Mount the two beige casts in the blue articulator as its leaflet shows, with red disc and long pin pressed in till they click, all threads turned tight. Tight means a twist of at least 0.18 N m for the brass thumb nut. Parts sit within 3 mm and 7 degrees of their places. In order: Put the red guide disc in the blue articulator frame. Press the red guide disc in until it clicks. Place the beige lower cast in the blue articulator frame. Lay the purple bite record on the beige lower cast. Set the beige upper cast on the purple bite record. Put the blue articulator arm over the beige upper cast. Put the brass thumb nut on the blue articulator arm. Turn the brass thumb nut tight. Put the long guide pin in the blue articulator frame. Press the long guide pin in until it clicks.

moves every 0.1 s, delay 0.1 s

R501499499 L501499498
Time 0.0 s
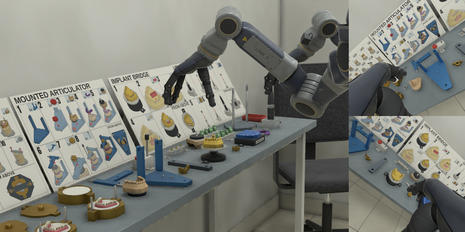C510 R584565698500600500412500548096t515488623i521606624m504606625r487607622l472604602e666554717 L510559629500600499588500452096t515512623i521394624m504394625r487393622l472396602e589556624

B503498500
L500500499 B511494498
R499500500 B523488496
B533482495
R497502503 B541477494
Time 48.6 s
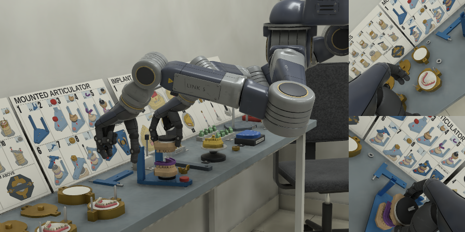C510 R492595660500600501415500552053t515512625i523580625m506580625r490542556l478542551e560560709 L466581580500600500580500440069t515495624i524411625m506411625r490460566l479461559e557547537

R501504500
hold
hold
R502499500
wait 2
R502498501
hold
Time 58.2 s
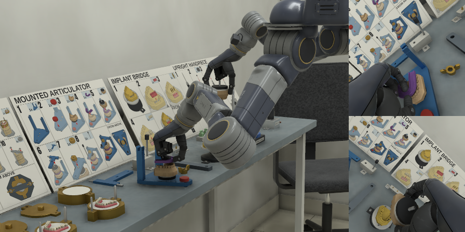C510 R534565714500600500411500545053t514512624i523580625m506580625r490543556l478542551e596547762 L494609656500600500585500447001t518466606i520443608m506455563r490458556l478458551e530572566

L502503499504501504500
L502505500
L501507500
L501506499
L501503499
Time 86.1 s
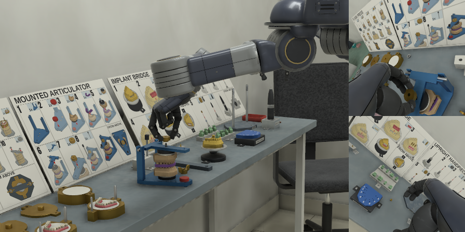C510 R590565785500600500411500545068t515505624i523588625m506588625r490541566l479540559e672555746 L491590659500600500597500523019t514470624i523435625m505436625r490458556l478458550e498537590

L501508499
hold
hold
L500503499
hold
hold
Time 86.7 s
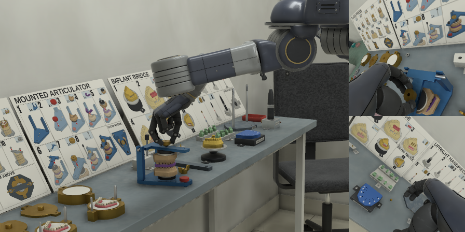C510 R590565785500600500411500545068t515505624i523588625m506588625r490541566l479540559e672555746 L491592659499600500597501523019t514470624i523435625m505436624r490458556l478458550e498537590

L501503499500505499500
L501503499500511499500
L501503498500521500500e504489478
L500503498500531500500
L500502498500542499500e516482455
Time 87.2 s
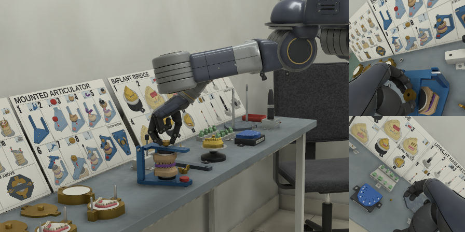C510 R590565785500600500411500545068t515505624i523588625m506588625r490541566l479540559e672555746 L491593659499600500600501499019t514470624i523435625m505436624r490458556l478458550e499534585

L501502498500549499500
L501503498500549500500e523478455
Re500499500 L501503498501547500500e519470469
L501503498501540499500e512460486
L501502498501531499500
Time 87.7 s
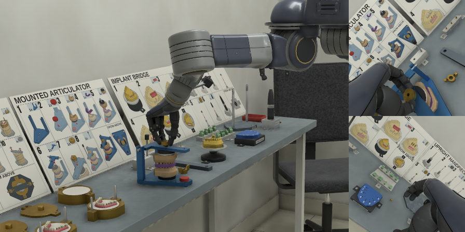C510 R590565785500600500411500545068t515505624i523588625m506588625r490541566l479540559e672555746 L491593659500600500564500423019t514470623i523435625m505436624r490458556l478458550e509521564

L501502498500526500500
L500502498500524500500
L500502498500525500500e501518495
L500502498500528500500e503548487
L500502498501531500500e503561492
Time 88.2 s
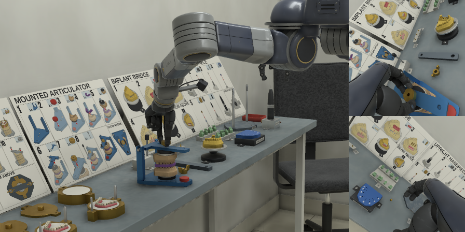C510 R590565785500600500411500545068t515505624i523588625m506588625r490541566l479540559e672555746 L491593659499600499520499402019t515470623i523435625m505436624r490458556l478458550e511513562

L500502498501532499500e500556503
L500502498500539500500
L500502499499548500500
L500502499499553500500
L500502499500554500500e476501546
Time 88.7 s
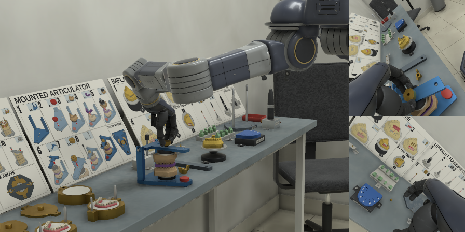C510 R590565785500600500411500545068t515505624i523588625m506588625r490541566l479540559e672555746 L491593659500600500447500415019t515470623i523435625m505436624r490458556l478458550e508537567

L501502499500554500500
L501502499500554500500t500483495m501507497r500499500e480488552
L501502499499554500500
L501502499499554500500e489488551
L501502500499554500500e493481548
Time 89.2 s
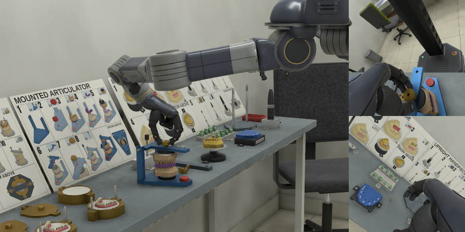C510 R590565785500600500411500545068t515505624i523588625m506588625r490541566l479540559e672555746 L491593659500600501400500500019t514470624i523435625m506436624r490457556l478458550e497534593

L501502500500553500500e496479543
L501502499500546500500e499481532
L501502499500536500500e501481523
L500502499500520500500
L500502499500504500500
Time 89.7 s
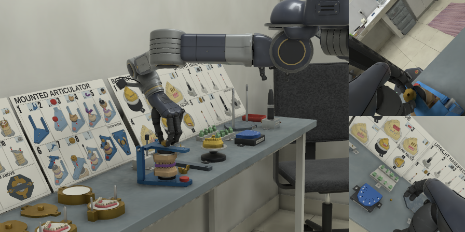C510 R590565785500600500411500545068t515505624i523588625m506588625r490541566l479540559e672555746 L491593659500600500432500573020t514470624i523435624m506436624r490457556l478458550e495523612

L500502499500498500500t502482494m500507498
hold
hold
hold
L501502499e499506501
Le500512498
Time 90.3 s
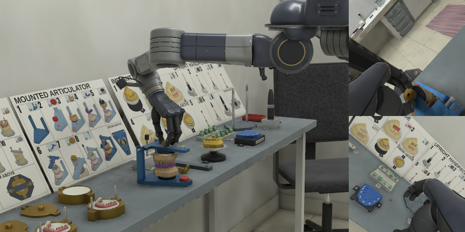C510 R590565785500600500411500545068t515505624i523588625m506588625r490541566l479540559e672555746 L491593659500600500431500572019t514470623i523435625m506435624r490457556l478458550e495522612

L501502499500500500500e500515499
Lt501491498i499505499m500504499e500513500
L501501499t500499500i500501500m500501500
L500500499t500501500i500498500m500498500
L500499499t500502500i500497500m500497500
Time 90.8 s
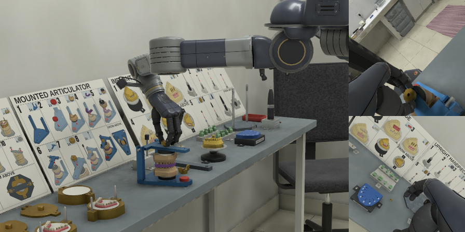C510 R590565785500600500411500545068t515505624i523588625m506588625r490541566l479540559e672555746 L491593659500600500431500572021t514471624i523435625m506435624r490457556l478458550e495527611

L500498499500499500500t500503500i500496500m500496500
L501498499500497500500t500506500i500495500m500495500r500501502l500501501
L501499499501490500500t501505500r500503503l501502505
L501500498501478500500t501504500r500502506l500501504
L500500497500466500500m500499501r500501504l501502506e500509483
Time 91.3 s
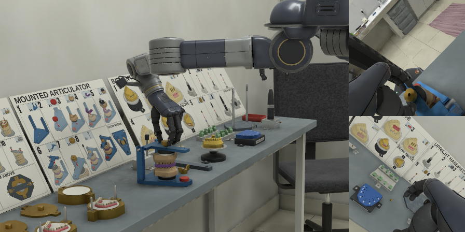C510 R590565785500600500411500545068t515505624i523588625m506588625r490541566l479540559e672555746 L491592660500600500426500567033t514477624i524429625m506429624r490458558l478459552e495528610

L500500498500455500500e502507471
L500500498501449500500r500500502l501501504
L501499498501447499500r500500502e507511456
L501499498501447499500r500500502
L501500498500447500500r500500502l500500501e515508451
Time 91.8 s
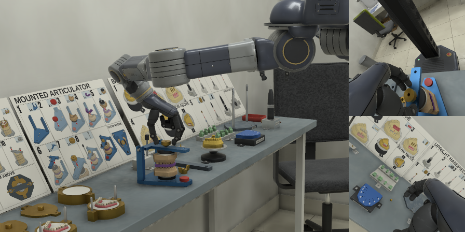C510 R590565785500600500411500545068t515505624i523588625m506588625r490541566l479540559e672555746 L491592659500600500401500488035t514478624i524428625m506428625r490460563l479461559e497533593

L501500498500447500500r500500502e519503450
L501499498501447500500r500500502
L501499499501448501500e523495457
L502499499501450501500
L502499499501455500500e516478474
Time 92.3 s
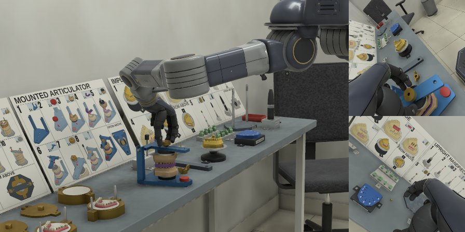C510 R590565785500600500411500545068t515505624i523588625m506588625r490541566l479540559e672555746 L491592659500600499457499410035t514478624i524428625m506428625r490460566l478461560e507534567

L502500500501464500500
L501500500500470500500
L501500499500473500500e500467501
L502500499500474500500
L503499500500474500500e496479509
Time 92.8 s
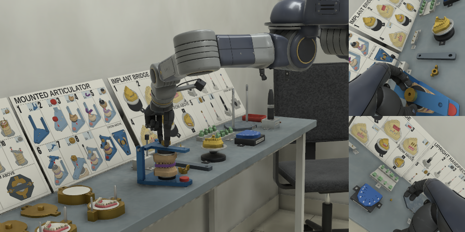C510 R590565785500600500411500545068t515505624i523588625m506588625r490541566l479540559e672555746 L491592659500600500525500403035t514478624i524428625m506428625r490460566l478461560e512519560

L502499500501473500500
L501500500501473500500
L500500500500470500500
L500499500500461500500e485529520
L500499500500453500500e479526534
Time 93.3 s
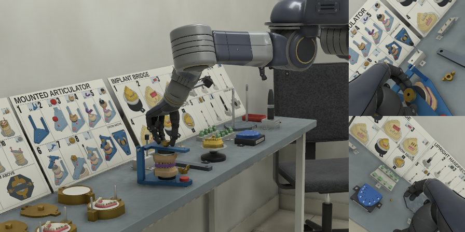C510 R590565785500600500411500545068t515505624i523588625m506588625r490541566l479540559e672555746 L492592659500600500570500428035t514478624i524428625m506428625r490460566l478461560e509520563

L500500500500449500500e475520547
L500500500499449500500
L501500500499457500500
L502500499499469500500
L501500498499484500500
